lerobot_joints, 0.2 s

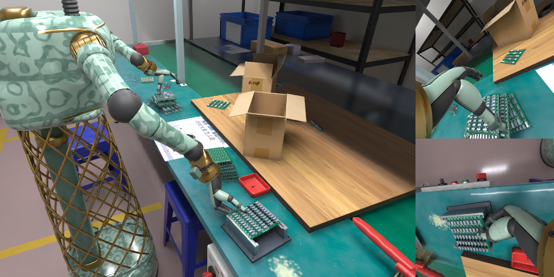R joints 18 76 118 81 18 42 103, 334 -547 45, 58 -79 -19, -16 12 -98, 0, tips 13 35 105, 18 45 105, 4 44 106. L joints 60 63 87 129 9 75 -75, 399 208 114, 23 -5 -97, -92 -33 -20, 81, tips 12 18 99, 18 -97 100, 4 -98 101. Torso joints 703. Camera 25 -990 569, 37 78 -50, 90 -43 0
{"right_j1.pos": 18.4, "right_j2.pos": 75.8, "right_j3.pos": 118.4, "right_j4.pos": 81.2, "right_j5.pos": 18.3, "right_j6.pos": 42.4, "right_j7.pos": 103.1, "right_grip.pos": 0, "right_thumb_x.pos": 12.9, "right_thumb_y.pos": 34.8, "right_thumb_z.pos": 104.9, "right_index_x.pos": 17.7, "right_index_y.pos": 45.0, "right_index_z.pos": 105.1, "right_middle_x.pos": 3.5, "right_middle_y.pos": 44.4, "right_middle_z.pos": 106.0, "left_j1.pos": 59.6, "left_j2.pos": 63.2, "left_j3.pos": 86.9, "left_j4.pos": 129.3, "left_j5.pos": 8.7, "left_j6.pos": 75.4, "left_j7.pos": -74.7, "left_grip.pos": 100, "left_thumb_x.pos": 12.4, "left_thumb_y.pos": 18.2, "left_thumb_z.pos": 99.0, "left_index_x.pos": 17.9, "left_index_y.pos": -96.9, "left_index_z.pos": 99.9, "left_middle_x.pos": 3.6, "left_middle_y.pos": -97.5, "left_middle_z.pos": 100.8, "t1.pos": 702.7}

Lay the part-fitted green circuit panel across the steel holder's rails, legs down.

{"right_j1.pos": 19.7, "right_j2.pos": 77.0, "right_j3.pos": 117.9, "right_j4.pos": 81.1, "right_j5.pos": 25.1, "right_j6.pos": 40.3, "right_j7.pos": 98.9, "right_grip.pos": 0, "right_thumb_x.pos": 13.0, "right_thumb_y.pos": 33.3, "right_thumb_z.pos": 104.9, "right_index_x.pos": 17.7, "right_index_y.pos": 47.6, "right_index_z.pos": 105.2, "right_middle_x.pos": 3.6, "right_middle_y.pos": 47.0, "right_middle_z.pos": 106.0, "left_j1.pos": 59.7, "left_j2.pos": 63.2, "left_j3.pos": 86.9, "left_j4.pos": 129.2, "left_j5.pos": 8.8, "left_j6.pos": 75.4, "left_j7.pos": -74.8, "left_grip.pos": 100, "left_thumb_x.pos": 12.4, "left_thumb_y.pos": 17.7, "left_thumb_z.pos": 99.5, "left_index_x.pos": 17.8, "left_index_y.pos": -96.7, "left_index_z.pos": 100.0, "left_middle_x.pos": 3.7, "left_middle_y.pos": -97.5, "left_middle_z.pos": 100.7, "t1.pos": 702.5}
